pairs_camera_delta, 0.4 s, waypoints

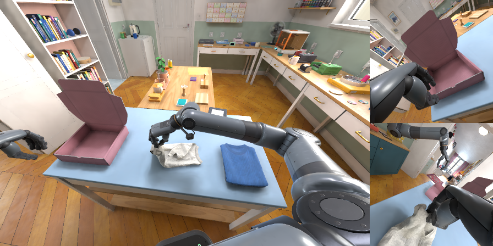R -126 99 562, -26 72 64, -96 -12 -26, 0, tips 14 36 124, 24 50 125, 6 52 126, -13 47 121. L -543 104 452, 1 66 75, 6 75 -66, 21, tips 17 -28 124, 25 -65 124, 6 -65 125, -14 -66 121. Base. Head -14 43. Camera 578, 0 -73 -68

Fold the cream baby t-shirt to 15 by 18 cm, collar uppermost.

R: position x=+50 y=-14 z=+1 rotation rx=-0.9 ry=-2.5 rz=+2.9 thumb thumb_x=+10 thumb_y=+44 thumb_z=-25 index index_x=-2 index_y=-25 index_z=-14 middle middle_x=+0 middle_y=-16 middle_z=-10 ring ring_x=-1 ring_y=+0 ring_z=+0 | L: position x=+1 y=+0 z=+1 grip=+1 thumb thumb_x=+0 thumb_y=+1 thumb_z=+0 index index_x=+0 index_y=+0 index_z=+0 middle middle_x=+0 middle_y=+0 middle_z=+0 ring ring_x=+1 ring_y=+0 ring_z=+0 | head pan=+0.2 tilt=+0.0
